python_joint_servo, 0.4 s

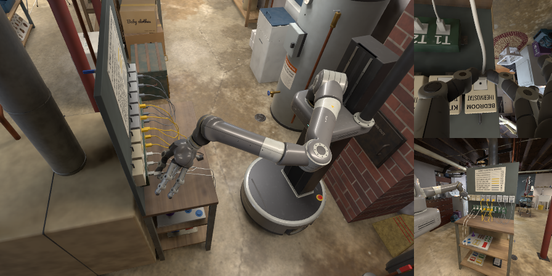R joints -54 99 -104 88 -32 -76 80, 864 121 1044, 73 2 -69, 3 100 7, 8, tips 0 -18 175, 30 95 176, 0 14 178, -30 95 176. Torso joints 814. Base. Camera 893 680 1919, -23 -59 -77, -95 32 3
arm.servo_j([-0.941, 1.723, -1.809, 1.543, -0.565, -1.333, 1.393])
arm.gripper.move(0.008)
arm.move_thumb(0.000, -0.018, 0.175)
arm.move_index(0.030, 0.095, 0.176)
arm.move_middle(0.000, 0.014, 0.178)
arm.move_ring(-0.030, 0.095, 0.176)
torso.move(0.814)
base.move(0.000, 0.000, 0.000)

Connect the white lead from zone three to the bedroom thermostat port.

arm.servo_j([-0.906, 1.731, -1.833, 1.497, -0.550, -1.328, 1.413])
arm.gripper.move(0.000)
arm.move_thumb(0.000, 0.003, 0.166)
arm.move_middle(0.000, -0.019, 0.160)
arm.move_ring(-0.030, 0.094, 0.176)
torso.move(0.817)
